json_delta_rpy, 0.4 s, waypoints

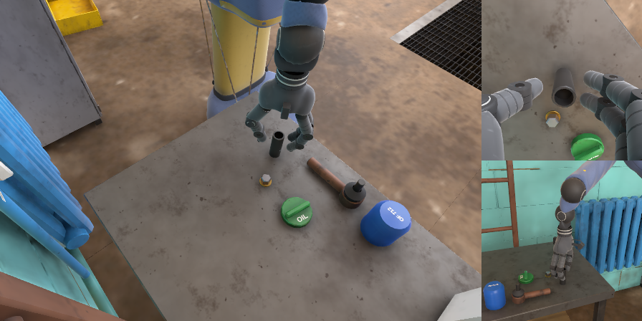R 561 -521 824, -1 0 -100, 76 65 0, 49, tips 0 -36 177, 15 36 178, -15 35 178. Camera 822 -893 1388, -39 39 -83, 66 75 4

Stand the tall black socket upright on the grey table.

{"arm": {"position": {"x": 0.0, "y": -0.1, "z": 0.3}, "grip": 0.17, "thumb": {"thumb_x": 0.0, "thumb_y": 13.5, "thumb_z": -0.4}, "index": {"index_x": 0.0, "index_y": -15.0, "index_z": -0.2}, "middle": {"middle_x": 0.0, "middle_y": -13.3, "middle_z": -0.4}}}
